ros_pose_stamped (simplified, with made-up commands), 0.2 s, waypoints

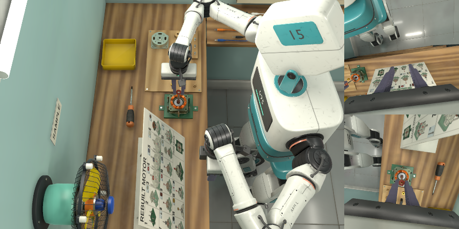R 385 -218 139, -1 0 -100, 99 -17 0, 20. L 339 177 283, 0 0 -100, 16 99 0, 51. Base. Camera 526 628 1578, -6 -46 -89, -99 14 -1
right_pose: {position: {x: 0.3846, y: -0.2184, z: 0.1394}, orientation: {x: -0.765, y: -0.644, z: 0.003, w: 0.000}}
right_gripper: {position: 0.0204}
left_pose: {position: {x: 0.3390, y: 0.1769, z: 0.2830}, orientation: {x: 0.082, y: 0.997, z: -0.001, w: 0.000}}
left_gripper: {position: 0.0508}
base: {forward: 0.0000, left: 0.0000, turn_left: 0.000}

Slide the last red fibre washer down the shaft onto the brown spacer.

right_pose: {position: {x: 0.3858, y: -0.2165, z: 0.1284}, orientation: {x: -0.765, y: -0.643, z: 0.003, w: 0.001}}
right_gripper: {position: 0.0099}
left_pose: {position: {x: 0.3389, y: 0.1766, z: 0.2831}, orientation: {x: 0.082, y: 0.997, z: -0.001, w: 0.000}}
base: {forward: -0.0001, left: 0.0000, turn_left: 0.000}
